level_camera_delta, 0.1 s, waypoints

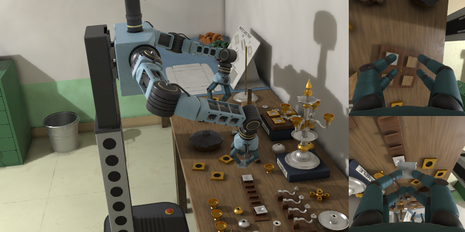R 203 845 1320, -4 93 37, -99 -8 9, 17, tips 19 -17 131, 19 17 131, -19 7 127, -19 -7 127. L 154 858 1867, -28 93 -24, -95 -30 -5, 41, tips 18 29 131, 19 -29 131, -19 -29 131, -19 29 131. Base. Camera 967, -3 45 89, 100 6 0

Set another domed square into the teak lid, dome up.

R466484590531578538485t500509497i500486495m500497499r500503499 L467463475470462545501t500500500i500500500m500500500r500500500 B500500500
